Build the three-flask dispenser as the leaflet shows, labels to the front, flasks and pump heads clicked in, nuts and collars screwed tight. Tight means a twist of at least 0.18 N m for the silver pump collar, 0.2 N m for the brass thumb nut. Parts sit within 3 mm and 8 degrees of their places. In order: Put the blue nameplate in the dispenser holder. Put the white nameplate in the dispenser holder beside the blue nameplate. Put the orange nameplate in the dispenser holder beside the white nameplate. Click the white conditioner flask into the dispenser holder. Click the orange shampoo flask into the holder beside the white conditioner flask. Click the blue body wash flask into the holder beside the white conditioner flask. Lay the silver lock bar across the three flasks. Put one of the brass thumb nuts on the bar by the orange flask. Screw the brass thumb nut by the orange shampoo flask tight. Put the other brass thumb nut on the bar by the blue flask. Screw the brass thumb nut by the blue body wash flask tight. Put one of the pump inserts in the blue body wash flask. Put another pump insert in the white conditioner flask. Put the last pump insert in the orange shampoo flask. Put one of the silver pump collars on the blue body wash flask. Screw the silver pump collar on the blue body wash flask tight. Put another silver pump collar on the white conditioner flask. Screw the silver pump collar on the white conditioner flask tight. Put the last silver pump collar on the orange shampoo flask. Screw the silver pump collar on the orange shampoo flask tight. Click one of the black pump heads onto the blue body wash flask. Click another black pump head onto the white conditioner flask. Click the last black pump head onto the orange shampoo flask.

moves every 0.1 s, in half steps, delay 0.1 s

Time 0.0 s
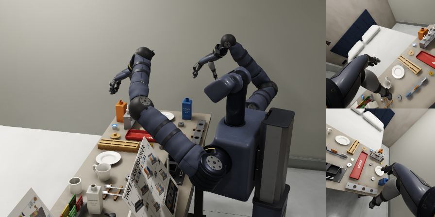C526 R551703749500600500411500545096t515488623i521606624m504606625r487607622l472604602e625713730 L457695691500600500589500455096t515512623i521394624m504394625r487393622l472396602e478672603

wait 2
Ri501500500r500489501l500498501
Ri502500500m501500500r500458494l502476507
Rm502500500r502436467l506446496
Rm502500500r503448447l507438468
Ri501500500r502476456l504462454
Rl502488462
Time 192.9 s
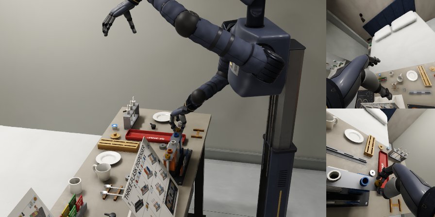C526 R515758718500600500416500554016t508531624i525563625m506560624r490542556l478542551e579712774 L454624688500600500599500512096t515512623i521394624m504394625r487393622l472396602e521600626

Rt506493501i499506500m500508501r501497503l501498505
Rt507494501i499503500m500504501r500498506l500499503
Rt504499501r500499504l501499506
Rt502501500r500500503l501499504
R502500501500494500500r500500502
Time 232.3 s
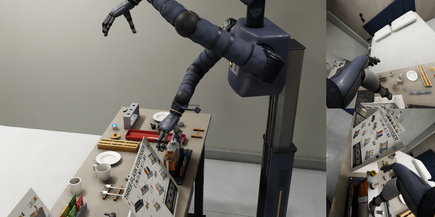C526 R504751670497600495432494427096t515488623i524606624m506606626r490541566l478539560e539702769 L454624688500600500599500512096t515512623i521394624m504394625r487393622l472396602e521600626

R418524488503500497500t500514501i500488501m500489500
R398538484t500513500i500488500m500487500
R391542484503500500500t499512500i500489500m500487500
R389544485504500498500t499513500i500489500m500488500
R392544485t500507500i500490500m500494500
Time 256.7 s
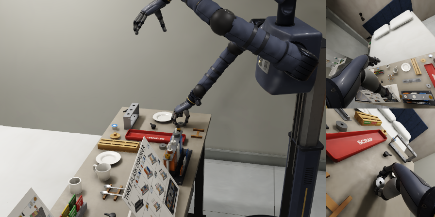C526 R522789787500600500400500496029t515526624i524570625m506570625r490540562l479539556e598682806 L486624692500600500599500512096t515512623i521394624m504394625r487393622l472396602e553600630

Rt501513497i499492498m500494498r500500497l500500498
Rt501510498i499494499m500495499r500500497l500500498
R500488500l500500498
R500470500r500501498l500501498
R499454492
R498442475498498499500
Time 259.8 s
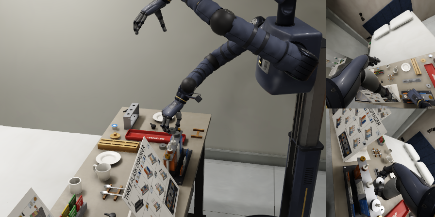C526 R508743690500600500415500447029t516526624i524570625m507570625r490543556l478542551e562693777 L486624692500600500599500512096t515512623i521394624m504394625r487393622l472396602e553600630

R504504495
R508506491
R508506488
R506506490
R504510493
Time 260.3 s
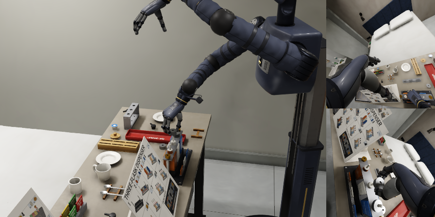C526 R509744689500600500415500447029t516526624i524570625m507570625r490543556l478542551e563694776 L486624692500600500599500512096t515512623i521394624m504394625r487393622l472396602e553600630

R503512497
R500518500
R499522502
R500524500
R500524500
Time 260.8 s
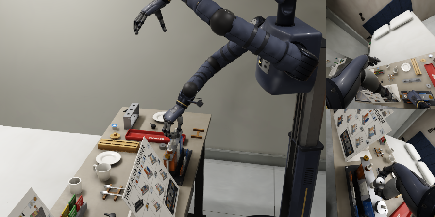C526 R509748688500600500415500447029t516526624i524570625m507570625r490543556l478542551e564695774 L486624692500600500599500512096t515512623i521394624m504394625r487393622l472396602e553600630

R500522500
R498518499
R498520499
R500520500
R503512500
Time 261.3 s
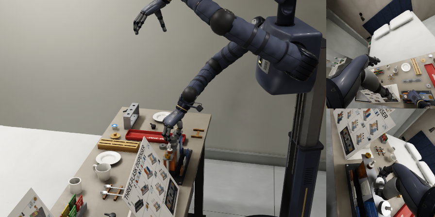C526 R509755688500600500415500447029t516526624i524570625m507570625r490543556l478542551e565697773 L486624692500600500599500512096t515512623i521394624m504394625r487393622l472396602e553600630

hold
R502504501
R502504501500500500500
hold
R500504500500508500500e498500496
R498502499501544498500
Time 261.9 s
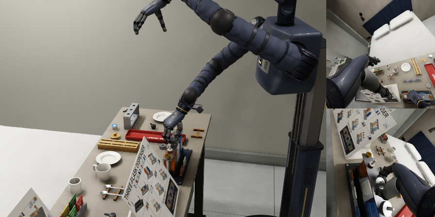C526 R509756688499600499415499447028t515526624i524570625m507570625r490543556l478542551e565698773 L486624692500600500599500512096t515512623i521394624m504394625r487393622l472396602e553600630

R498500499501582498500t501512498i499494499m500495499
R497498500500602500500t500504500i500498500m500498500
R497498500502600501500t500499500i500501500m500501500e518546410
R500498500502564501500t500499500i500503500m500502500
R499498502t501498500i500504500m500504500
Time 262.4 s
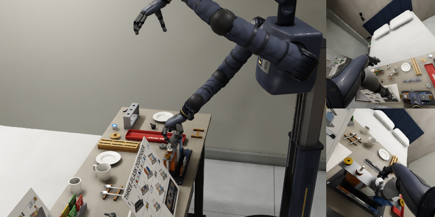C526 R509755687500600499401500512031t515524625i524570625m507570625r490543556l478542551e570708757 L486624692500600500599500512096t515512623i521394624m504394625r487393622l472396602e553600630

Rt501497500i500504500m500504500
hold
Rt500498499i500501500
hold
Rt500499500r500500503l500500503
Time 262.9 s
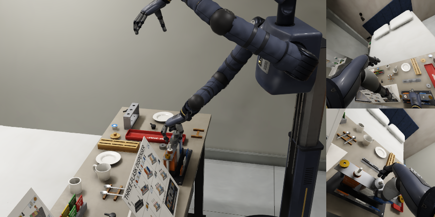C526 R508755688499600500403500522039t515520624i524574625m507575625r490543556l478542551e570709755 L486624692500600500599500512096t515512623i521394624m504394625r487393622l472396602e553600630

Rt500499500r500499504l500499503
R497498500t500496501i500503500m500503500r500498507l501498506
R490498502l500499504
R481498497t500497500r500500503l500500503
R473498482r500500502l500500502
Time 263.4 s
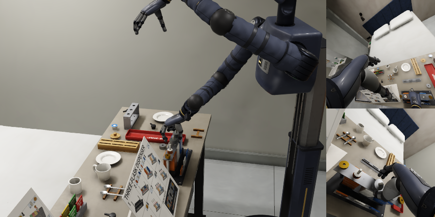C526 R507755688500600500403500522046t515516625i524577625m507578625r490541563l478540557e570709754 L486624692500600500599500512096t515512623i521394624m504394625r487393622l472396602e553600630

R466498479r500500502
R461500488t501504500
R462500505t500507500l500500501
R467500524t499509500r500499501
R479500537t497509499
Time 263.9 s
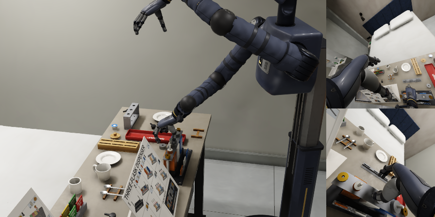C526 R499755684500600500402500522051t518511625i524577625m507578625r490541565l478540559e566707749 L486623691500600500599500512096t515512623i521394624m504394625r487393622l472396602e553600630

R495502546t494507499l501499501
R515502544t490503499
R531502531t491498500e516500537
R541504514501500498500t493494501e515502526
R542504494t496492501
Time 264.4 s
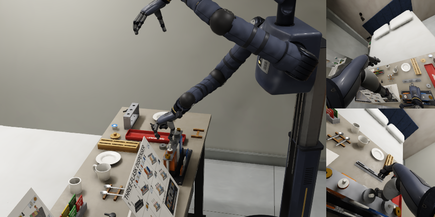C526 R500755694499600500403499523038t513524623i524577625m507578625r490540566l479539560e567707757 L486624692500600500599500512096t515512623i521394624m504394625r487393622l472396602e553600630

R532502477t500493501
R518500466t502494500
R503498463t504496500
R486500464t506498500
R472500474t506501501
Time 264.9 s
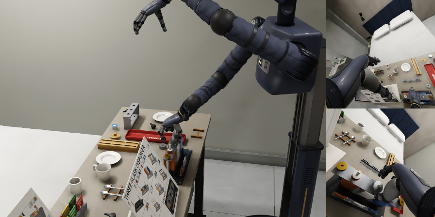C526 R505755687500600500403500523051t510512624i524577625m507578625r490540566l479539560e569709754 L486624692500600500599500512096t515512623i521394624m504394625r487393622l472396602e553600630

R463498487t506504501
R461500506t505507500
R465500523t502509500
R477500536t499510500
R494500545t495509500
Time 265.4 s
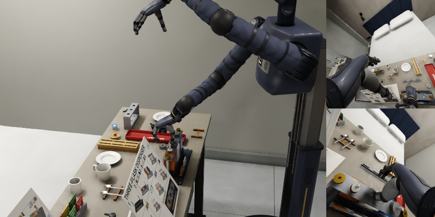C526 R497755686500600500403500523050t523513625i524577625m507578625r490540566l479539560e565707749 L486624691500600500599500512096t515512623i521394624m504394625r487393622l472396602e553600630

R512502544
R530504536t490499500e516500540
R541504516t491494500
R544504495t493490500
R535502477t496489500
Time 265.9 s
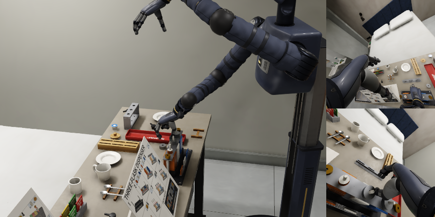C526 R502755694500600500403500523037t512525623i524577625m507578625r490540566l479539560e568707757 L486624692500600500599500512096t515512623i521394624m504394625r487393622l472396602e553600630

R523502464t500489500
R505502460t504491501
R488502461t506494501
R472500474t507499501
R464500490t506502501
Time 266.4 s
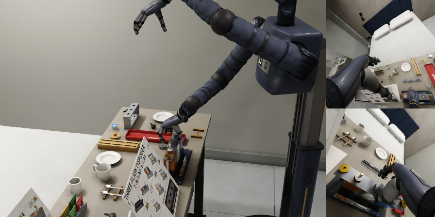C526 R504756685500600500403500523053t512509624i524577625m507578625r490540566l479539560e569709752 L486624692500600500599500512096t515512623i521394624m504394625r487393622l472396602e553600630

R462500507t504505500
R468500523t502508500
R480500536t499510500
R497502544t495510500e503494539
R512502544t492508500
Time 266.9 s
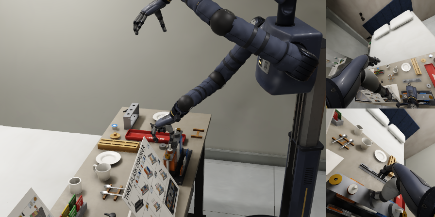C526 R496756688500600500403500523048t527514624i524577625m507578625r490540566l479539560e566707750 L486624691500600500599500512096t515512623i521394624m504394625r487393622l472396602e553600630

R530504539t487502500
R543504518t488496500
R547504497t490491500
R539504478t495489500
R527502462t499490501
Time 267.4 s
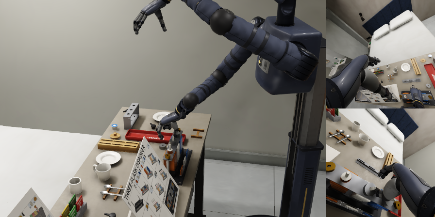C526 R504756693500600500403500523042t510521624i524577625m507578625r490540566l479539560e569708758 L486624693500600500599500512096t515512623i521394624m504394625r487393622l472396602e553600630

R518500466t502493501
R515500482t504496501
R514502496t505501500
Rt504503500
Rt503503500
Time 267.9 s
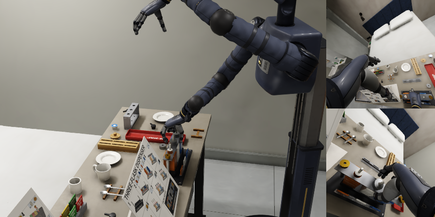C526 R508756688500600500403500523049t513513624i524577625m507578625r490540566l479539560e571710754 L486624692500600500599500512096t515512623i521394624m504394625r487393622l472396602e553600630

hold
hold
hold
R493500502
R485502503
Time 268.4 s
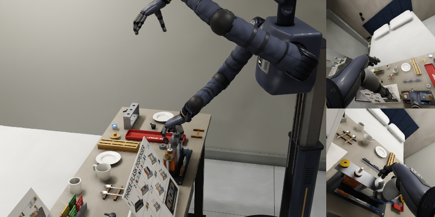C526 R508756687500600500403500523047t515515624i524577625m507578625r490540566l479539560e571710754 L486624692500600500599500512096t515512623i521394624m504394625r487393622l472396602e553600630

R478502489
R471502478
R463498482
R460498495t501505500e478486489
R463500516t500508500
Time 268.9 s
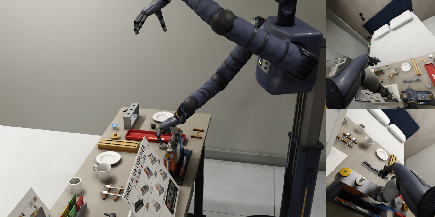C526 R501756684500600500403500522052t516510625i524577625m507578625r490540566l479539560e568709749 L486623692500600500599500512096t515512623i521394624m504394625r487393622l472396602e553600630

R470500532t499509499
R487500544t496509499
R503500547t492508499
R519502545t489507500
R535504530t487499500
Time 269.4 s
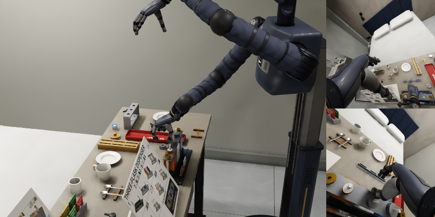C526 R497756691499600500403499523038t522524623i524577625m507578625r490540566l479539560e566707753 L486624691500600500599500512096t515512623i521394624m504394625r487393622l472396602e553600630

R542504509t490494500
R544504488t493490501
R530502470t498491501
R519502461t501493501e497506479
R515500473t503495500
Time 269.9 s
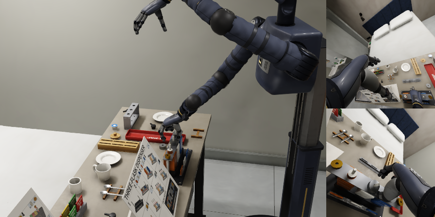C526 R506757690500600500403500523046t508517624i524577625m507578625r490540566l479539560e571709756 L486623692500600500599500512096t515512623i521394624m504394625r487393622l472396602e553600630

R513500490t505498500
R510500501t505501500
hold
hold
hold
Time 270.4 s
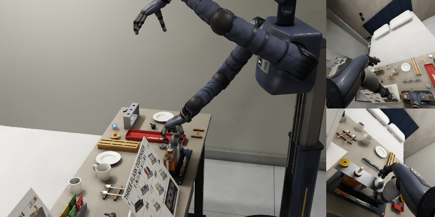C526 R508757688500600500403500523048t514515624i524577625m507578625r490540566l479539560e571710754 L486624692500600500599500512096t515512623i521394624m504394625r487393622l472396602e553600630

R500502497500456500500t501503500i500498500m499497500
R500504500500412500500t501505500l500500499
R500502503500396500500t500503500i500497500m500497500l500501500e474444590
R500498503497402500500t500510500i500490500m500490500l500501500
R499498502497440500500t500504500i500498500m500497500
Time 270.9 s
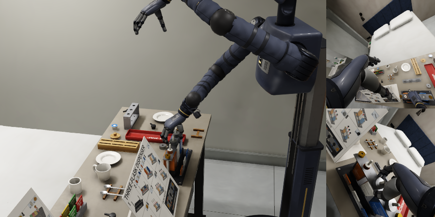C526 R508757687500600501407500463041t515519624i524575625m506575625r490540566l479539559e568703767 L486623692500600500599500512096t515512623i521394624m504394625r487393622l472396602e553600630

Rt501513498i499494499m500494498r500501498l500500498
R501498496500496500500t500499500i499500500m500495500r500501500l500499500
R501498498t501507499i500495500m500495499r500500499l500499500
Rt502515497i500492499m500493498r500500498l500500498
R500500500498504499500t503522494i499489497m500491496r500500497l501500497
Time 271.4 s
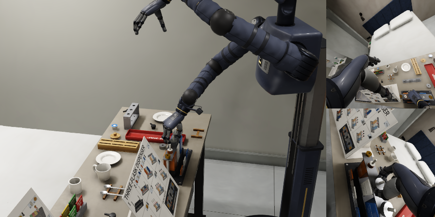C526 R508757687499600501415500447030t515523624i524569625m506568625r490540565l479539559e565698772 L486624692500600500599500512096t515512623i521394624m504394625r487393622l472396602e553600630

R500500500498520499500r500500497
R501500498500540500500t503522493i498489497m499489496r500500497l501501498
R501500498502550501500t504522494r500500497l501501498
R500500500502550501500l500500498e513528463
R499500502500550500500t508522494r500500497l500500498
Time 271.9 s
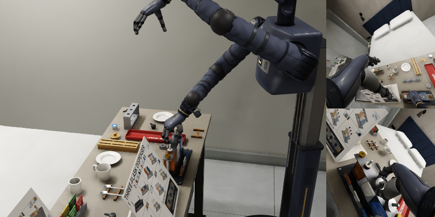C526 R509757687500600500403500474027t510525624i524567625m506568625r490540560l479540555e568703768 L486624692500600500599500512096t515512623i521394624m504394625r487393622l472396602e553600630

R500500503500552500500
R500500500500552500500t512522494i498491498r500501497l500501498
R500500500503550500500
R502500501503550500500t514522494l500501498
R500500503500552500500t514522494r499501499e503512450
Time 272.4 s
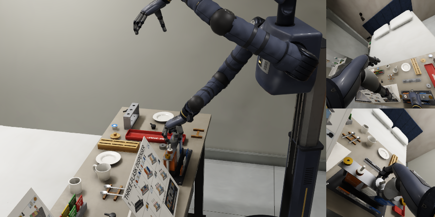C526 R508757687500600500402500520027t509526624i524567625m506568625r491541557l479541552e571709756 L486624692500600500599500512096t515512623i521394624m504394625r487393622l472396602e553600630

R500500500500552500500
R500500497500548500500t514521494i498489497m500491497r499502499l500501500
R500500494500530500500
Rt515521494i498488497m500495499
hold
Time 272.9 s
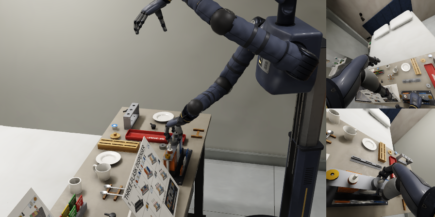C526 R509757689500600500416500555023t510527623i524568625m506563624r490543556l478542551e573712744 L486623692500600500599500512096t515512623i521394624m504394625r487393622l472396602e553600630

hold
Rt512515496i498490497m500497498
R495502490t504505499i499497499m500499499
Rt500499500i500501500m500501500
Rt500498500i500502500m500502500
